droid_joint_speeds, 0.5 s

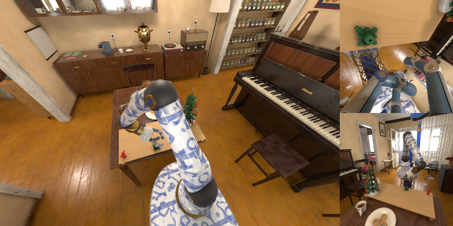R joints -15 35 22 111 -34 76 168, 368 78 141, -23 -61 -76, -27 -71 65, 38, tips 0 28 102, 23 14 147, -23 13 147. Torso joints 513. Base. Head -18 47. Camera 16 126 778, 65 -21 -73, -31 -95 0

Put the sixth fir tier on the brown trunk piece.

[-0.40, 0.31, -0.47, -0.38, 0.27, -0.06, -0.13, 0.73, 0.000, 0.000, 0.000, 0.000, 0.000, 0.000, 0.000, 0.000, 0.000, 0.001, 0.000, 0.000, 0.000, 0.00, 0.00]
